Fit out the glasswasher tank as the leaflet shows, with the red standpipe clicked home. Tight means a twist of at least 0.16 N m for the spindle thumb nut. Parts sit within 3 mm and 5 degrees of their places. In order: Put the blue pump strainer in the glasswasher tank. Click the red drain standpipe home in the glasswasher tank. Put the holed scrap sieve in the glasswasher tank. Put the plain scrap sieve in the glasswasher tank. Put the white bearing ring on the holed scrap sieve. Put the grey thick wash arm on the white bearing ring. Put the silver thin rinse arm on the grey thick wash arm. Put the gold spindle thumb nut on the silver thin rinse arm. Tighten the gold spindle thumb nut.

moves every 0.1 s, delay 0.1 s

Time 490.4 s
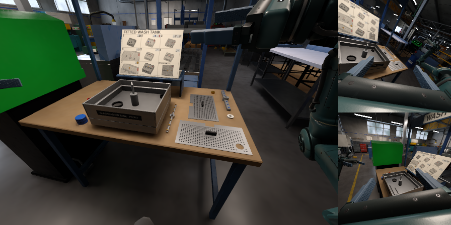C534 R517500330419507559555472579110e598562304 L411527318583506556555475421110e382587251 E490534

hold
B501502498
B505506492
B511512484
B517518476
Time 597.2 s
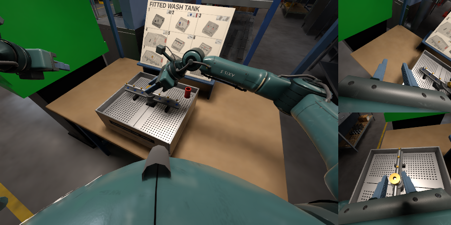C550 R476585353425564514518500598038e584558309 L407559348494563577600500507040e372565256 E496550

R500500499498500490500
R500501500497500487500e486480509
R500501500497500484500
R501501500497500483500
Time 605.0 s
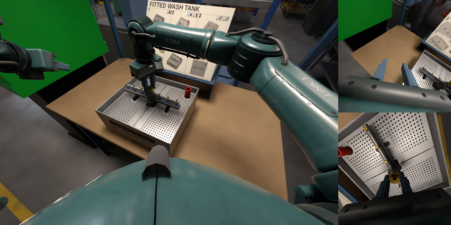C550 R478587353500600500431500428026e545535317 L407559348494563577600500507040e372565256 E496550

R500501500500552500500
R500501500500554500500
R500500500500555500490
R500500500500555500500
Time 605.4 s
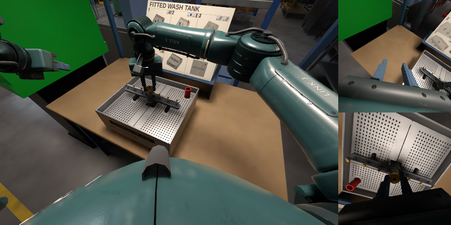C550 R478587353500600501401500487026e544535317 L407559349494563577600500507040e372565256 E496550

R500500500500554500500
R501500500500554500500
R501500500500555500500
R501500500500555500500
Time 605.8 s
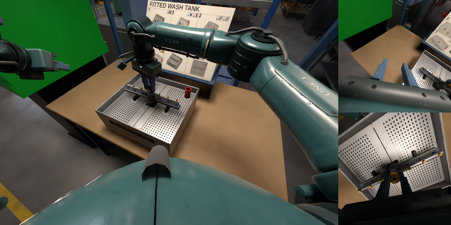C550 R478587353500600500430500572026e544534316 L407559348494563577600500507040e372565256 E496550

R501500500500554500500
R501500500500554500500
R501500500500555500500
R501500500500555500500
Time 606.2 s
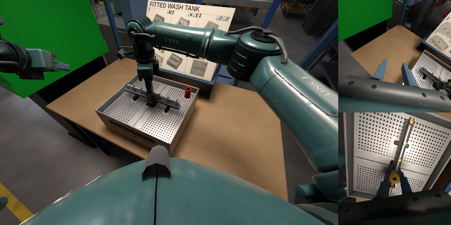C550 R478587353501600500506500600026e544534316 L407559348494563577600500507040e372565256 E496550

R501500500500554500500
R501500500500554500500
R501500500500555500500
R501500500500555500500
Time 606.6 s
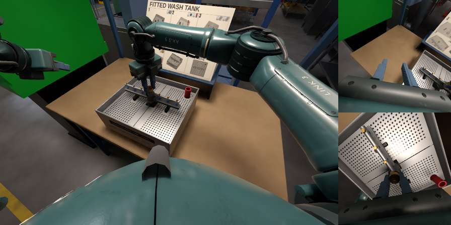C550 R478587353500600500577500564026e544534316 L407559348494563577600500507040e372565256 E496550

R500500500500554500500
R500500500500554500500
R500500500500555500500
R500500500500554500500
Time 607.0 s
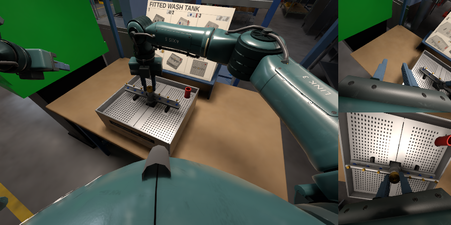C550 R478587353500600500599500486026e544533316 L407559348494563577600500507040e372565256 E496550

R500500500500554500500
R500500500500555500500
R500500500500555500500
R500500500500554500500
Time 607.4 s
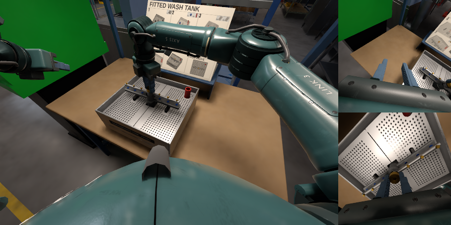C550 R478587353500600500565500424026e544533316 L407559348494563577600500507040e372565256 E496550

R500500500500554500500
R500500500500551500510
R500500500500533500508
R500500500500509500500
